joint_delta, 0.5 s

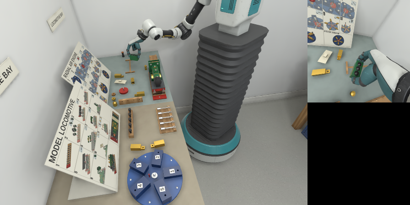R joints 3 29 109 1 -83 71, 455 -422 974, 23 13 -97, 51 -86 1, 53, tips 15 13 124, 23 81 125, 6 81 125, -10 42 56, -22 42 51. Torso joints 449. Base. Camera 989 597 1553, -40 -62 -67, -80 60 -8

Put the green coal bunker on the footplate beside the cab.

R395418666522515319485t501522496i499489499m500489497r500500500l500500500 B500500500
